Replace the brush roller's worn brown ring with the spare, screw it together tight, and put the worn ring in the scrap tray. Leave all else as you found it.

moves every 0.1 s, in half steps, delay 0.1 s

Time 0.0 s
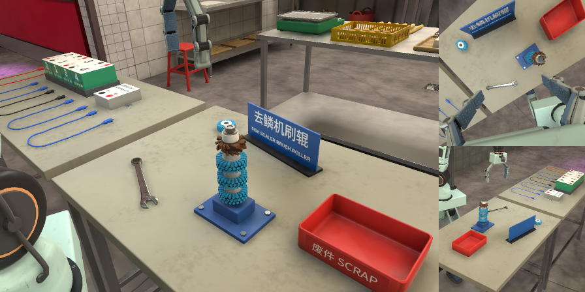C529 R482545407500600500545500411138e438471331

hold
B500502502
B499506506
B498511512
B496517518
B495522523
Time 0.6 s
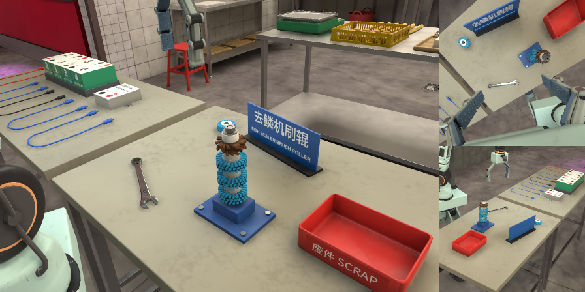C529 R476545413500600500548500412138e435471335

B494527527
B493530531
B492533535
B492535537
B492536537
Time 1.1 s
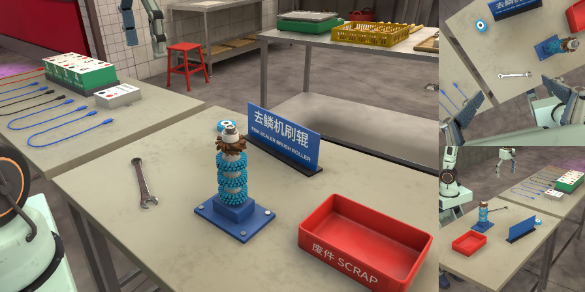C529 R453545431500600500558500419138e421471349

B492535537
B492535537
B492533535
B493530531
B494526527
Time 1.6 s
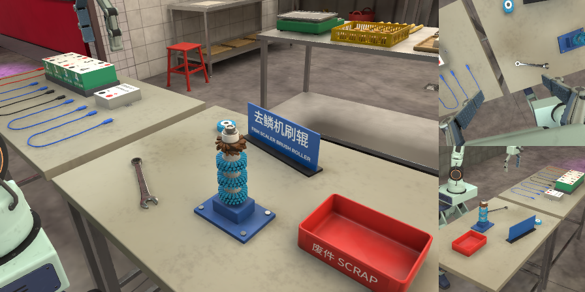C529 R425545448500600500568500427138e404471362

B496522523
B497516518
B498511512
B498506506
hold
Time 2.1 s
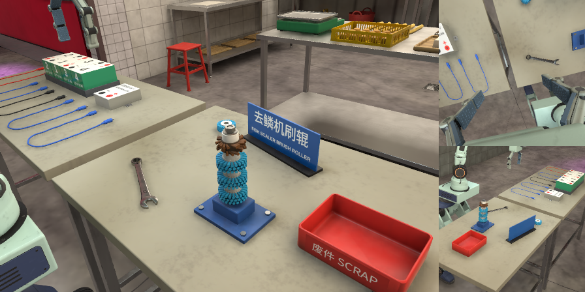C529 R411545454500600500573500431138e396471367

hold
hold
hold
hold
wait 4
Re510500498
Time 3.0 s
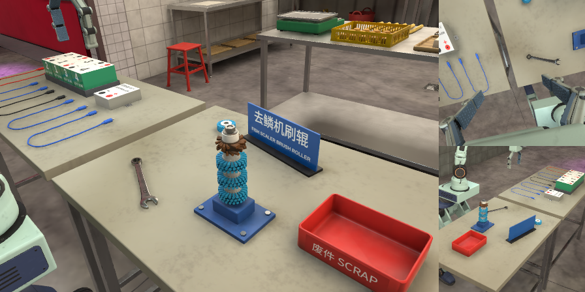C529 R412545454500600500573500431138e396471367

hold
hold
hold
R504514493500492500460e508500494
R514532486500484500460
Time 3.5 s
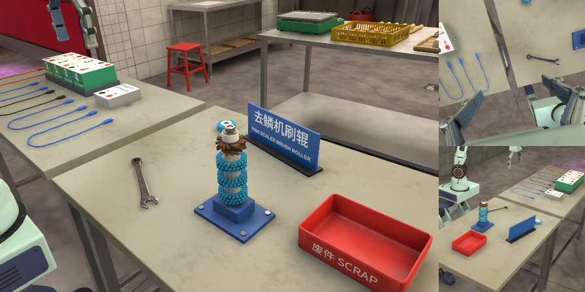C529 R411545454500600500573500432138e397471367

R528558474500472500460
R530578465500462500460
R536588460500458500460
R540588458500458500460
R544588454500456500460
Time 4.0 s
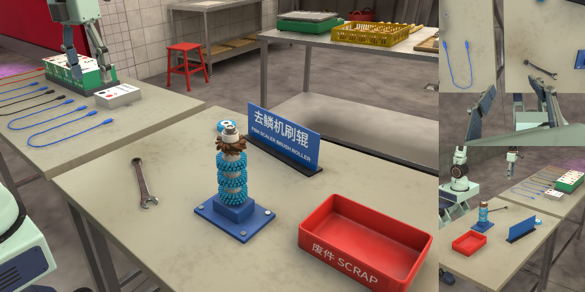C529 R421566445500600500592500460071e398470364

R546584450500454500473
R548578447500454500500
R550576445500456500500
R551574444501456499500
R554572441500454497500
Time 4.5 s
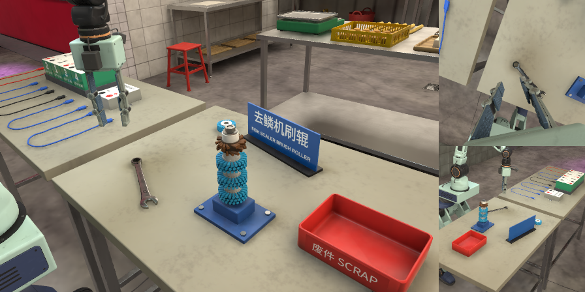C529 R432586432499600500600501497045e400470364

R554570441499456499500
R550566448500460500500
R537548461500470500500
R525532474500478497500
R512514487500488497500
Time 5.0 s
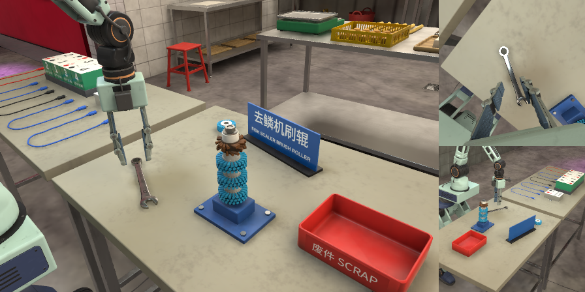C529 R445602419499600500595501532045e407471367

hold
hold
hold
R499516499
R499532499500498500500
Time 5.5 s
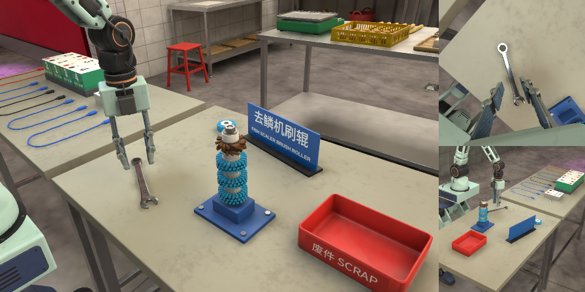C529 R446604418500600500594500535045e408472368

R499540499
R500542500
R500540500
R500532500
R500518500
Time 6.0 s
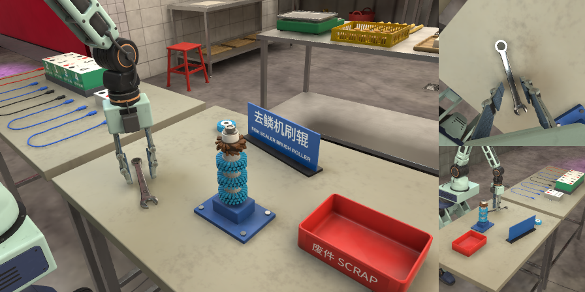C529 R446615418500600500593500536045e415474375

hold
hold
R500498500500500500460
R500500500500500500460
R500500500500500500460
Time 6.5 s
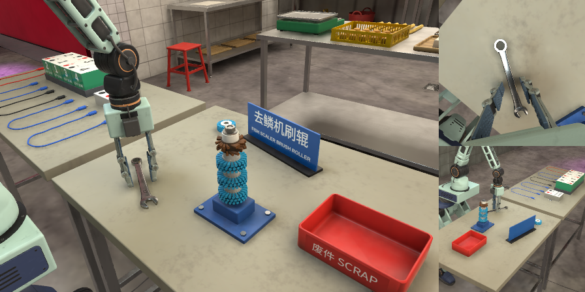C529 R446615418500600500593500536040e415475375

R499500499500500500465
hold
R500500500
hold
hold
R501486501500502500500
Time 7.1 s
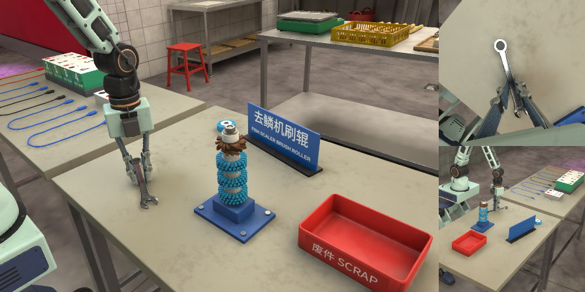C529 R446616417500600500593500536017e415475375

R503466500500506500500
R513442498500518500500
R530426495500528500500
R549420492499536501500
R566424489499538501500
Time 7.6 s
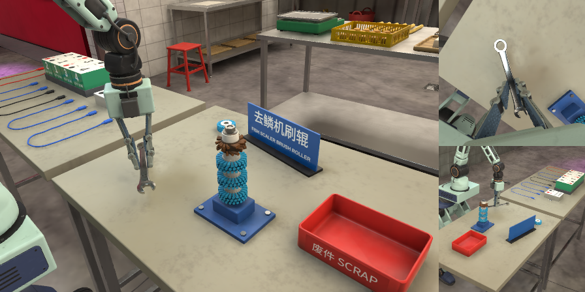C529 R452600416500600500599500517017e408472367

R575424488499538499500
R573426487499538499500
R573426487499538499500
R576426487500538500500
R576426487500538500500
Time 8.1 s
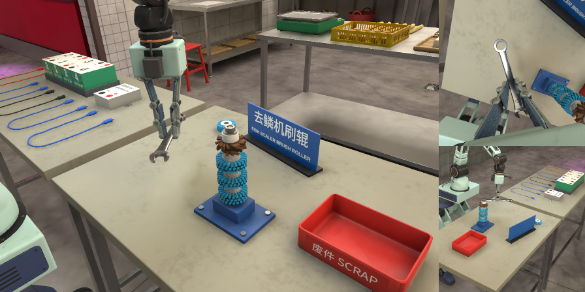C529 R472579413499600500598500481017e409471365

R576426487500538500500
R576426487499538499500
R579430487500538497500
R586442485500542497500
R594458482500544500500
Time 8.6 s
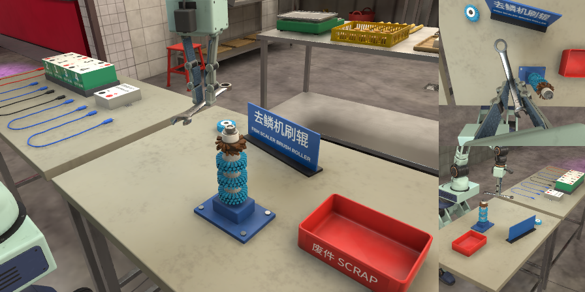C529 R491562410500600500587500450017e415473367

R601482484500542500500
R601502484500542500500
R596518484500538497500
R592526482500534497500
R569524489500526497500
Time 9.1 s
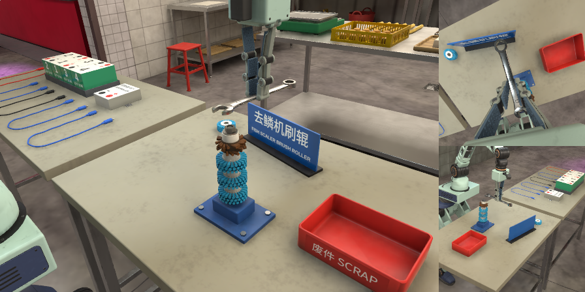C529 R519561405499600500559501419017e438484375

R547516492500518497500
R520506497
hold
hold
R499500501500500500500
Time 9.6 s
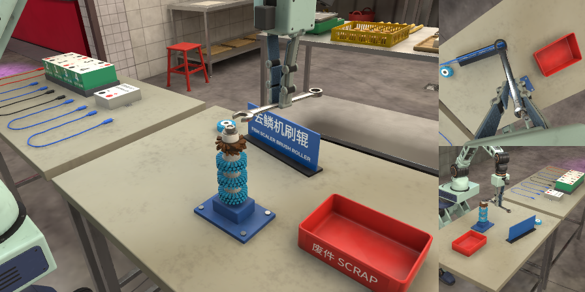C529 R526564404500600500552500415017e442487377

hold
R496504493
R491508486500502500500
R488508483
R487502485
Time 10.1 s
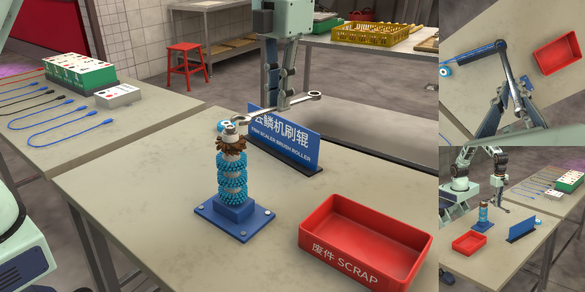C529 R524565402500600500552500414017e441486376

R488500486
R488500486
R487502488
R487502488
R491500492
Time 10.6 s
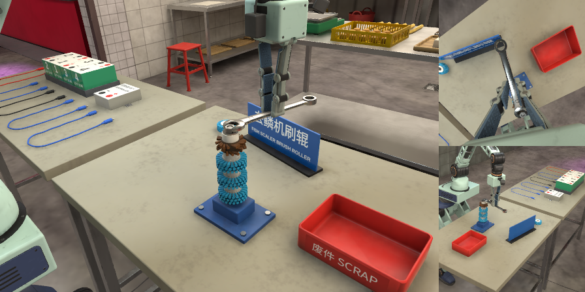C529 R521566398500600500552500414017e437483373

hold
hold
hold
R497500506500492500500
R492500511500484500500
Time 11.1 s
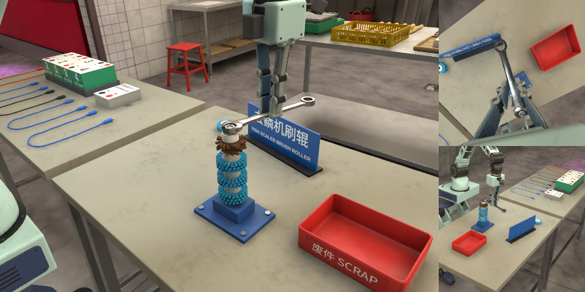C529 R520566398500600500553500416017e437483373

R486498517500474500500
R481498520501466501500
R475498523501458501500
R471498525501454501500
R468498522500454500500
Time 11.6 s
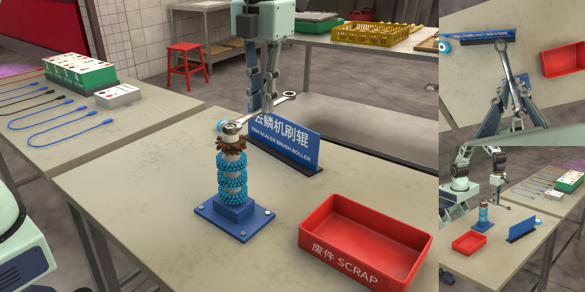C529 R516566403500600500575500434017e435481373

R468498519500454500500
R465498516500454503500
R465498513500454503500
R463498509500456503500
R463500506500456500500
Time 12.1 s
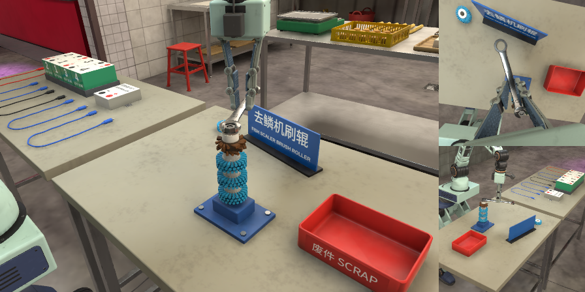C529 R507566407500600500596500472017e429478371

R468500502500460500500
R473498502500468503500
R486498500500482503500
R494498500
hold
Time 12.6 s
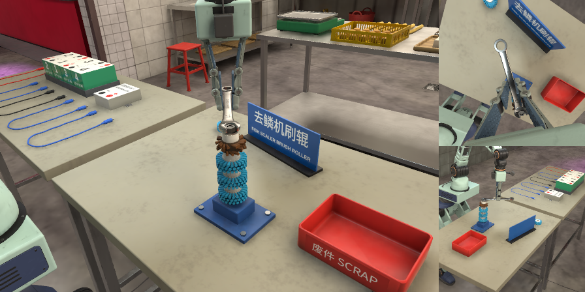C529 R500566408500600500600500500017e424476368

hold
R500498508500506500500
R500498520500508500500
R494498533
R484496540
R460500533499496499500
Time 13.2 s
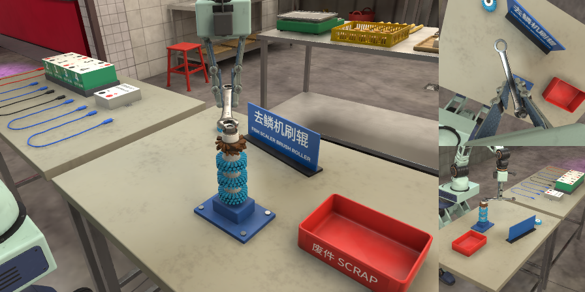C529 R500565412499600500600501497017e425477370

R437506520499492499500
R414516509500488500500
R402526504501484501500
R401540502501482501500
R408552501500484500500
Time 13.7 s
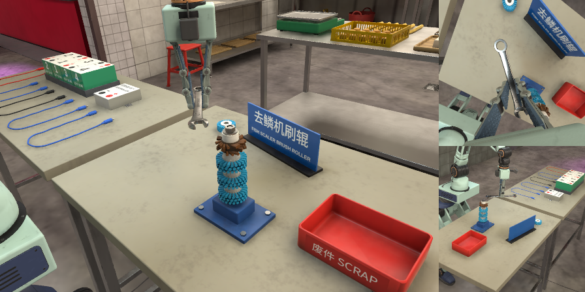C529 R479570417500600500600500507017e411472365

R417566500499484501500
R425574500499484501500
R431582503500484503500
R435584501501484501500
R438586501500484500500
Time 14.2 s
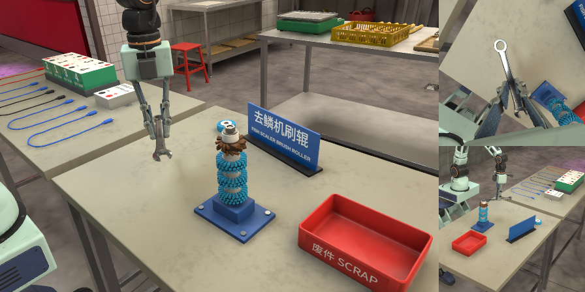C529 R459587417500600500598500521017e407471364

R442586500500484500500
R455584501501486501500
R473574499501488501500
R489556500500492500500
R497536500500496500500
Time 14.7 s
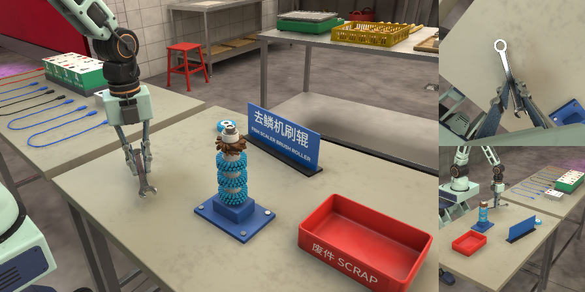C529 R446611418500600500594500534017e413473372

R500516500
R500504500500500500515
R500500500
hold
hold
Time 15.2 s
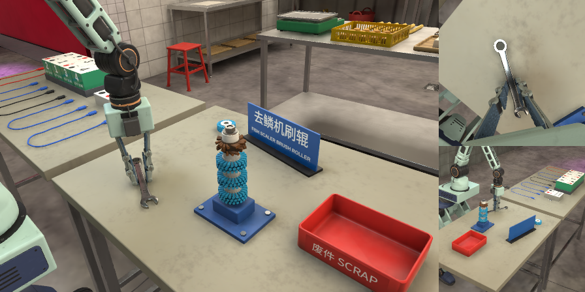C529 R446616418500600500593500536032e416475375

hold
hold
R500488500500502500500
R500474500500508500500
R503464500500528500500
R508458500500550500495
